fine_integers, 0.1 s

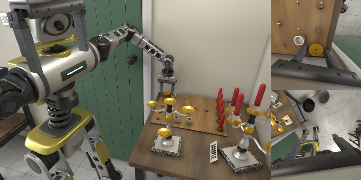R 286 -187 533, 0 0 -100, 0 -100 0, 110. L 252 584 29, 0 0 -100, -100 -2 0, 61. Base. Camera 571 -433 648, -41 77 -50, 89 45 -3
28564,-18708,53255,-31400,18,0,11000,25244,58369,2850,22426,-22000,-73,6058,0,0,0

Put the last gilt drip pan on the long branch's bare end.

28556,-18715,53256,-31398,18,0,11000,25240,58323,2239,22430,-22004,-64,6058,-10,-1,1
